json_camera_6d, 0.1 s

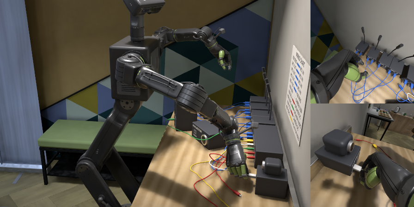R 363 291 1411, 40 90 19, -29 31 -90, 0, tips 16 37 106, 18 60 108, 7 43 74, -10 40 66, -21 39 59. L 392 -194 1963, 19 96 -20, -75 1 -66, 13, tips 15 -27 124, 15 -67 125, 7 -43 74, -10 -40 66, -21 -39 60. Base. Camera 794, 0 -94 -35
{"right": {"position": [0.363, 0.291, 1.411], "rotation": [0.871, -0.307, -0.385, -0.288, 0.315, -0.904], "gripper": 0.000, "thumb": [0.016, 0.037, 0.106], "index": [0.018, 0.060, 0.108], "middle": [0.007, 0.043, 0.074], "ring": [-0.010, 0.040, 0.066], "little": [-0.021, 0.039, 0.059]}, "left": {"position": [0.392, -0.194, 1.963], "rotation": [0.632, -0.274, -0.725, -0.753, 0.007, -0.659], "gripper": 0.013, "thumb": [0.015, -0.027, 0.124], "index": [0.015, -0.067, 0.125], "middle": [0.007, -0.043, 0.074], "ring": [-0.010, -0.040, 0.066], "little": [-0.021, -0.039, 0.060]}, "base": [0.000, 0.000, 0.000]}

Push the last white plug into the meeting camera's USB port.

{"right": {"position": [0.369, 0.290, 1.409], "rotation": [0.860, -0.294, -0.416, -0.326, 0.310, -0.893], "gripper": 0.000, "thumb": [0.018, 0.047, 0.100], "index": [0.020, 0.049, 0.102], "middle": [0.007, 0.043, 0.072], "ring": [-0.010, 0.040, 0.063], "little": [-0.021, 0.039, 0.057]}, "left": {"position": [0.392, -0.194, 1.963], "rotation": [0.632, -0.274, -0.725, -0.753, 0.007, -0.659], "gripper": 0.013, "thumb": [0.015, -0.026, 0.124], "index": [0.014, -0.067, 0.125], "middle": [0.006, -0.044, 0.074], "ring": [-0.010, -0.040, 0.066], "little": [-0.021, -0.039, 0.060]}, "base": [0.000, 0.000, 0.000]}
